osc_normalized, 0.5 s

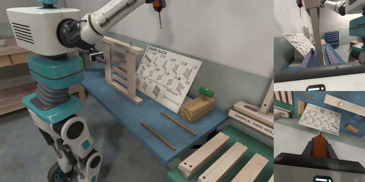R 463 -337 519, 41 -13 -90, 13 99 -8, 42. L 412 14 163, -25 -97 1, -97 25 0, 50. Base. Camera -364 -839 563, 69 54 -49, 62 -79 1

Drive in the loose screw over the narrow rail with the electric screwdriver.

[0.000, 0.000, 0.000, 0.000, 0.000, 0.000, 0.50, -0.086, -0.315, -0.001, 0.009, 0.010, 0.010, 0.21, 0.000, 0.000, 0.000]
